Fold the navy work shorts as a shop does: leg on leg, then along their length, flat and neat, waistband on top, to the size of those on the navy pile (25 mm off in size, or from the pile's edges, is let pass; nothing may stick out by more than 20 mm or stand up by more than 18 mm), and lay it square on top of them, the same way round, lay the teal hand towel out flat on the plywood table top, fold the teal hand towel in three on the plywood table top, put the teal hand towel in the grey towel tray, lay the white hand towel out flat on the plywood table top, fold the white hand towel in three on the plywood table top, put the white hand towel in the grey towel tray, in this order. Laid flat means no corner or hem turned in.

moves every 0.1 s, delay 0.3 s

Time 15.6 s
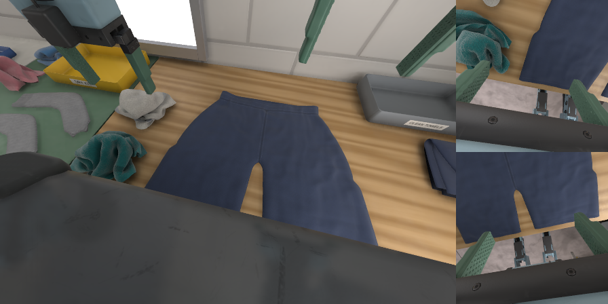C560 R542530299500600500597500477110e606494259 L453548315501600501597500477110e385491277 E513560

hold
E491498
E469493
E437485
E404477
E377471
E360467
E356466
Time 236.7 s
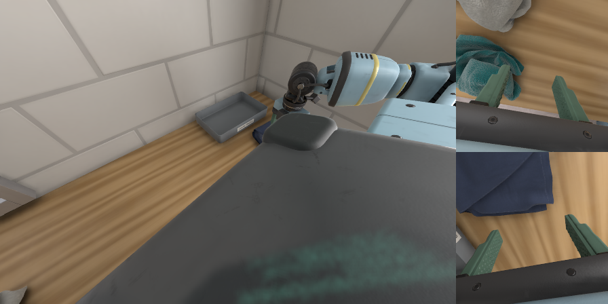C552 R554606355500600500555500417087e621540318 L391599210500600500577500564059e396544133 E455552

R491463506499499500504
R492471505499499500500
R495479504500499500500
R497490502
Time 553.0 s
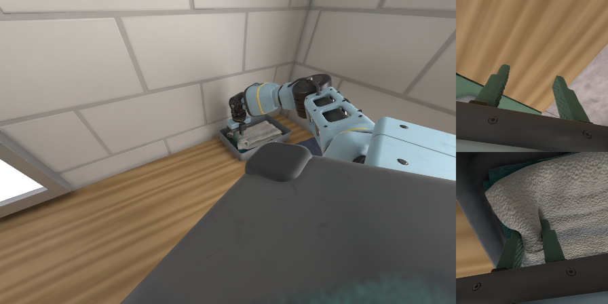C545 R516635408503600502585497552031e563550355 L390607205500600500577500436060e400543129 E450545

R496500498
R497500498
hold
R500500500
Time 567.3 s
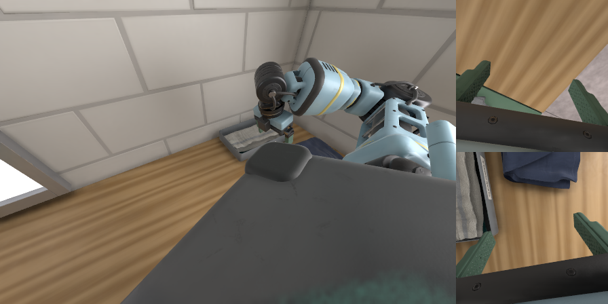C545 R543587353529594518559497419108e604547336 L390607205500600500577500436108e400543129 E450545

hold
hold
hold
hold
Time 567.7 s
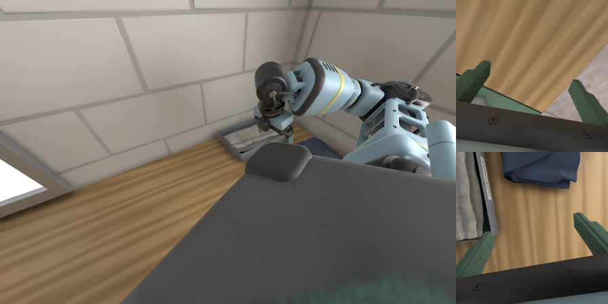C545 R543587353529594518559497419108e604547337 L390607205500600500577500436108e400543129 E450545

hold
hold
hold
hold
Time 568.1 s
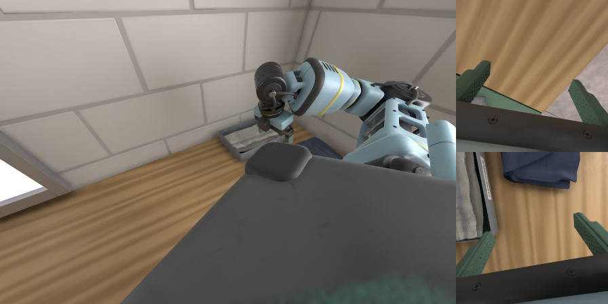C545 R543587353529594518559497419108e604547337 L390607205500600500577500436108e400543129 E450545

done
